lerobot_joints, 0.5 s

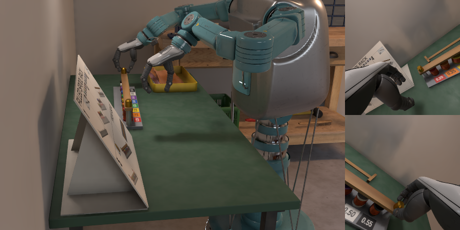R joints 80 59 -81 119 30 -72 79, 561 -266 94, 18 -1 -98, 97 -18 18, 20, tips 15 27 125, 22 61 126, 4 61 125. L joints 90 55 -80 133 46 -93 86, 490 215 151, 6 1 -100, -98 -21 -6, 47, tips 15 -16 125, 21 -78 125, 5 -78 126. Torso joints 231. Base. Camera 691 1512 535, -18 -92 -34, -98 18 3
{"right_j1.pos": 79.7, "right_j2.pos": 59.3, "right_j3.pos": -80.6, "right_j4.pos": 119.3, "right_j5.pos": 30.4, "right_j6.pos": -72.5, "right_j7.pos": 78.5, "right_grip.pos": 21, "right_thumb_x.pos": 14.7, "right_thumb_y.pos": 26.6, "right_thumb_z.pos": 124.7, "right_index_x.pos": 21.6, "right_index_y.pos": 61.3, "right_index_z.pos": 125.6, "right_middle_x.pos": 3.6, "right_middle_y.pos": 61.4, "right_middle_z.pos": 124.9, "left_j1.pos": 90.2, "left_j2.pos": 54.7, "left_j3.pos": -79.6, "left_j4.pos": 132.7, "left_j5.pos": 45.7, "left_j6.pos": -93.5, "left_j7.pos": 86.4, "left_grip.pos": 49, "left_thumb_x.pos": 15.3, "left_thumb_y.pos": -16.0, "left_thumb_z.pos": 124.7, "left_index_x.pos": 20.9, "left_index_y.pos": -77.7, "left_index_z.pos": 125.0, "left_middle_x.pos": 4.5, "left_middle_y.pos": -78.2, "left_middle_z.pos": 125.6, "t1.pos": 230.6, "forward.pos": 0.0, "left.pos": 0.0, "turn_left.pos": 0.0}

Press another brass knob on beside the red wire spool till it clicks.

{"right_j1.pos": 79.6, "right_j2.pos": 59.4, "right_j3.pos": -80.7, "right_j4.pos": 119.6, "right_j5.pos": 30.4, "right_j6.pos": -72.6, "right_j7.pos": 78.6, "right_grip.pos": 50, "right_thumb_x.pos": 14.7, "right_thumb_y.pos": 15.5, "right_thumb_z.pos": 124.6, "right_index_x.pos": 21.6, "right_index_y.pos": 78.2, "right_index_z.pos": 125.7, "right_middle_x.pos": 3.6, "right_middle_y.pos": 77.3, "right_middle_z.pos": 125.9, "left_j1.pos": 90.2, "left_j2.pos": 54.7, "left_j3.pos": -79.6, "left_j4.pos": 132.7, "left_j5.pos": 45.7, "left_j6.pos": -93.5, "left_j7.pos": 86.4, "left_grip.pos": 49, "left_thumb_x.pos": 14.9, "left_thumb_y.pos": -15.6, "left_thumb_z.pos": 124.7, "left_index_x.pos": 20.9, "left_index_y.pos": -77.5, "left_index_z.pos": 125.0, "left_middle_x.pos": 4.6, "left_middle_y.pos": -78.2, "left_middle_z.pos": 125.6, "t1.pos": 230.6, "forward.pos": -0.2, "left.pos": -0.1, "turn_left.pos": 0.0}
